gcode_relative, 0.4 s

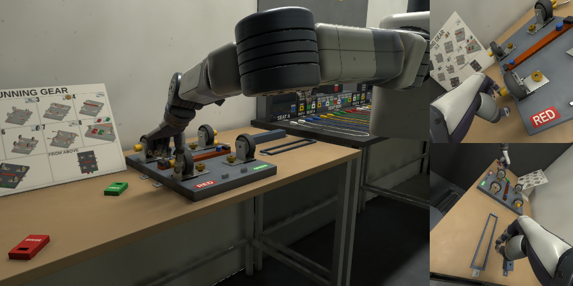R 404 -292 990, 0 0 -100, 46 89 0, 0, tips 14 37 124, 19 49 125, 6 44 69, -10 41 61, -22 40 55. L 538 347 899, 0 0 -100, -96 29 0, 17, tips 15 -24 124, 15 -69 125, 6 -43 73, -10 -40 66, -21 -39 60. Base. Camera 3 945 1164, 54 -80 -25, -83 -55 -2

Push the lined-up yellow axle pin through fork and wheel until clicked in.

T2 G91 G1 X3.0 Y18.6 Z12.7 A0.0 B0.0 C-0.9 S13.1
T2 M100 (thumb) 0.1 -1.8 0.0
T2 M100 (index) -1.0 -0.6 1.0
